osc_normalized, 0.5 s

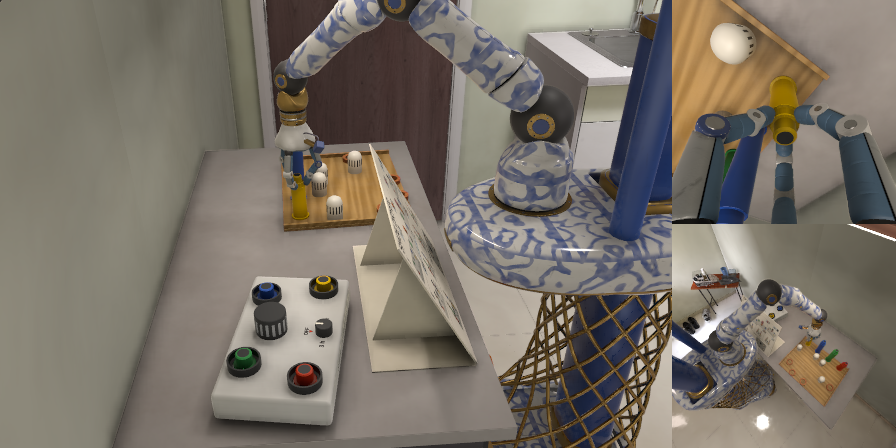R 523 -254 905, 0 0 -100, 99 11 0, 23, tips 0 -18 146, 17 10 146, -17 10 146. Base. Camera 494 1039 1552, -4 -86 -51, -100 6 -3

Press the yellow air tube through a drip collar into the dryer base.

[-0.003, 0.023, 0.180, 0.000, 0.000, 0.000, 0.89, 0.000, -0.001, 0.006, 0.003, -0.004, -0.007, 0.000, 0.000, 0.000, 0.000, 0.000, 0.000]
